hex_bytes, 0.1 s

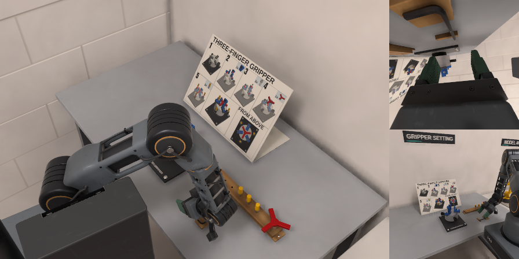R -22 1096 760, -45 64 62, -81 -1 -58, 66. Base. Camera 1162, -1 72 70, 100 1 0

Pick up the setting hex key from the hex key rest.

83481D7E87E37BE7EC4CD800800800
